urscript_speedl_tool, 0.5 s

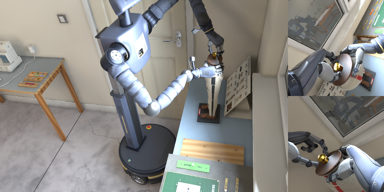R 293 996 1303, 48 20 86, 87 0 -49, 85, tips 15 -5 125, 21 94 126, 3 95 126, -12 99 122, -28 105 101. L 297 940 1325, 0 100 1, -66 -1 75, 33, tips 15 -22 124, 24 -71 126, 6 -71 125, -10 -40 66, -21 -40 59. Base. Camera 1477, -10 68 73, 99 15 0

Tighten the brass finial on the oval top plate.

speedl(in_tool([0.000, 0.000, 0.000, 0.00, 0.00, 0.00]), a=5) # right
rq_move(69) # right
set_thumb([0.000, 0.000, 0.000]) # right
set_index([0.000, 0.000, 0.000]) # right
set_middle([0.000, 0.000, 0.000]) # right
set_ring([0.000, 0.000, 0.000]) # right
set_little([0.000, 0.000, 0.000]) # right
speedl(in_tool([0.002, -0.005, -0.002, 0.01, 0.01, -1.82]), a=5) # left
rq_move(167) # left
set_thumb([0.000, 0.000, 0.000]) # left
set_index([0.000, 0.000, 0.000]) # left
set_middle([0.000, 0.000, 0.000]) # left
set_ring([0.000, 0.000, 0.000]) # left
set_little([0.000, 0.000, 0.000]) # left
set_base([0.000, 0.000, 0.000])
